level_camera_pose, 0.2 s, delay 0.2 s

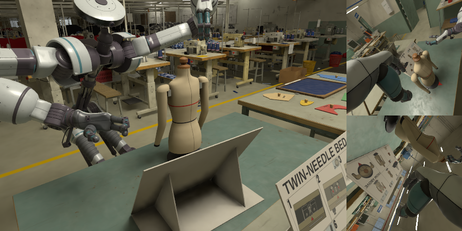R -211 328 667, 54 -3 -84, 84 0 54, 71, tips 22 12 153, 30 103 154, 6 103 154. L 125 67 1090, 0 100 -1, 4 1 100, 70, tips 21 -13 153, 30 -103 155, 6 -104 154. Base. Camera 593, -1 38 93, 100 3 0
R447582417554497416584500554071t500500500i500500500m500500500 L531517523500600499504501600070t500500500i500500500m500500500 B500500500

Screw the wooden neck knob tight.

R447582417553497416585500553071 L533516525500600500497500600071t500500501m500500501
